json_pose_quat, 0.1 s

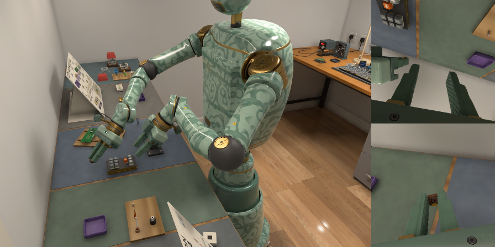R 623 24 907, 69 36 -63, 45 -89 -1, 14. L 462 120 980, 67 -12 -74, 4 99 -12, 40. Base. Camera 554 960 1567, -26 -82 -50, -95 30 0
{"right": {"position": [0.623, 0.024, 0.907], "rotation": [0.105, -0.878, -0.207, -0.419], "gripper": 0.014}, "left": {"position": [0.462, 0.120, 0.980], "rotation": [0.357, -0.003, 0.932, -0.063], "gripper": 0.040}, "base": [0.000, 0.000, 0.000]}

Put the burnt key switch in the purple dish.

{"right": {"position": [0.623, 0.026, 0.907], "rotation": [0.103, -0.878, -0.208, -0.419], "gripper": 0.000}, "left": {"position": [0.462, 0.122, 0.980], "rotation": [0.356, -0.004, 0.932, -0.065]}, "base": [-0.001, 0.026, 0.000]}
